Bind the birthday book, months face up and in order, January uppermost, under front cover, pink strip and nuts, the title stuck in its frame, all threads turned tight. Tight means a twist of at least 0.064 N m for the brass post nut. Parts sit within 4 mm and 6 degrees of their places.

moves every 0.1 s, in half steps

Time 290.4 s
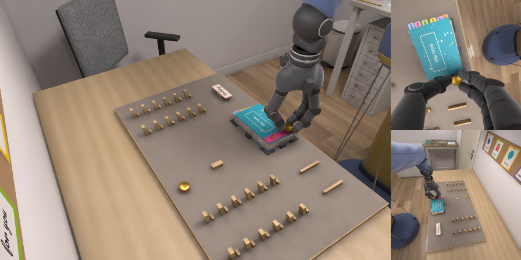C541 R558623396500600500599500512012t500481677i515514677m485517678e536498495

R504502502500602500500
R504500502500600500500e490526505
R504502500500600500500
R504502500500602500500e492524503
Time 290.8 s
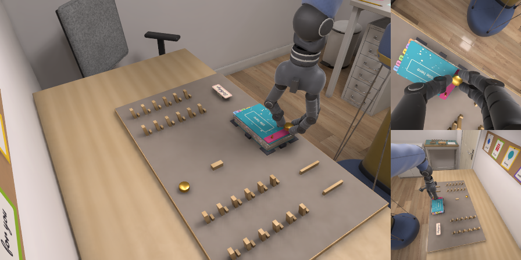C541 R558623397500600500582500443012t500481677i515514677m485517678e534503496

R504502500500602500500
R504500500500602500500
R504502500500600500500e492522501
R504502500500600500500
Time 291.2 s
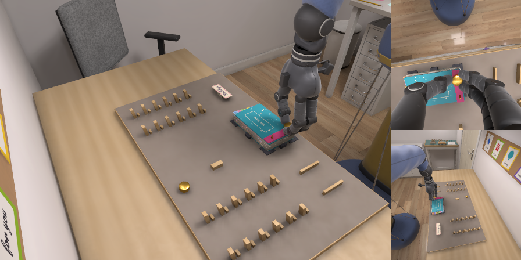C541 R559624397500600500524500403012t500482677i515515677m485517678e533507497

R504500500500602500500
R502502500500602500500e492524503
R502502500500602500500
R502502498500598500500
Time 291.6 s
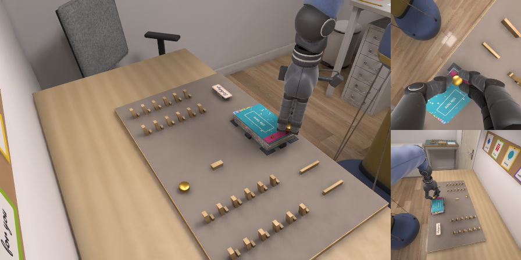C541 R559623397500600500453500412012t500482677i515515677m485517678e531511497

R502502500500568500500e496516502
R502502500500530500500
hold
hold
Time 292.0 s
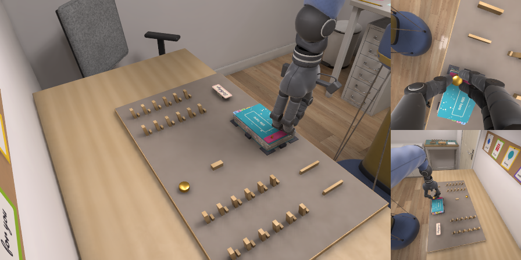C541 R559623396500600500429500430012t500481677i515515677m485518678e531512497

Rt500509497i500494498m500491497
Rt500504499i500498499m500496499
Rt500499500i500501500m500501500
Rt500498500i500502500m500502500
Rt500497500i500503500m500503500
Rt500496500i500504500m500504500
Rt500494500i500507500m500506500
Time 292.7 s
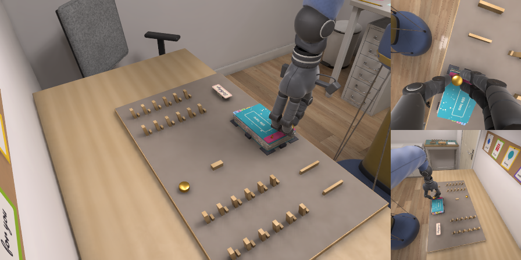C541 R559624397500600500429500430019t500478677i515518678m485521678e531512497

Rt500496499i500508500m500504500
Rm500502500
Ri500502500
R502496500500498502500
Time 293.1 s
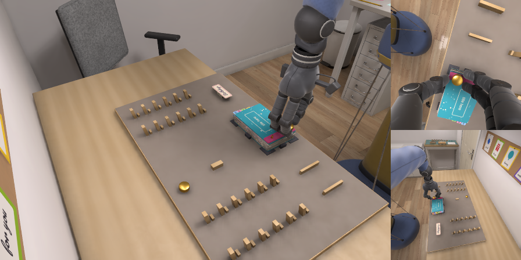C541 R559624397500600500429500430029t500474676i515526678m485525678e531512497

R502490498500470502500
R502484498500432500500
R502482498502408500500e506478500
R500484498502400500500e508472501
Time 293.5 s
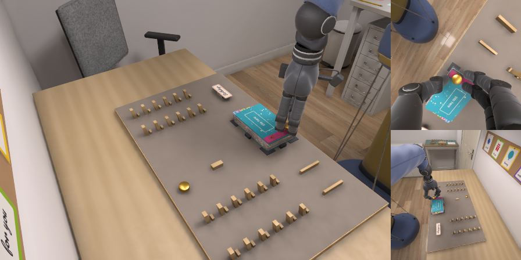C541 R559622396500600500462500407028t500474676i515525678m485525678e532509497

R502488498502398500500e508474499
R502494498500398500500e506484500
R500496500500398500500
R500498500502400500500
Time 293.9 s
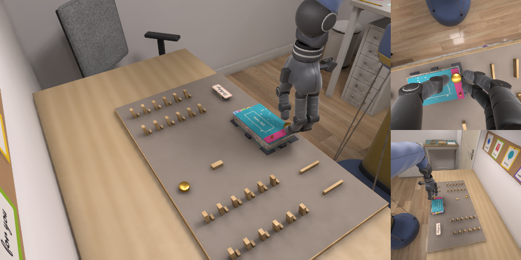C541 R559621396500600500534500406028t500474676i515525678m485525678e534504497

R502496498502398502500e506482496
R504498496500398502500
R502496498500398500500e508480499
R502498500502400500500
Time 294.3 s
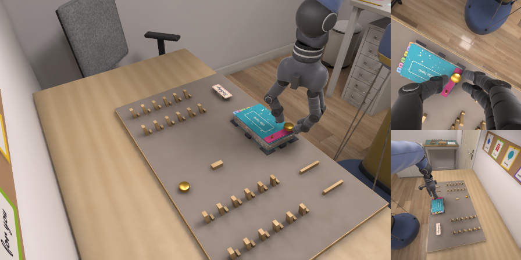C541 R559621396500600500589500453028t500474676i515525678m485525678e535500496

R500496498502400500500e508480497
R502498498500398500500
R502498498500398500500e508480497
R504498498500398502500
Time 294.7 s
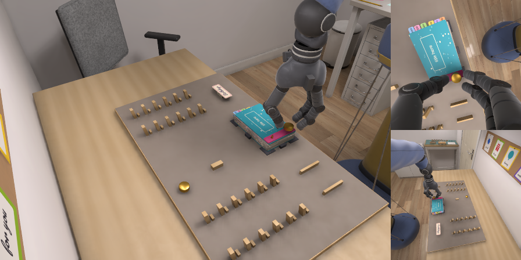C541 R558621396500600500597500524028t500474676i515525678m485525678e537496495

R504496496500398502500
R504498498502398500500e509482493
R504496498502400500500
R504496498500400500500e512478495
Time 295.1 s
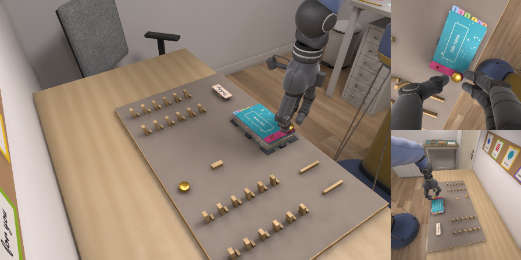C541 R558621396500600501556500583028t500474676i515525678m485525678e539491493

R504498498500398500500
R504498500500398502500
R504496498500398502500e513478493
R504498500502398500500
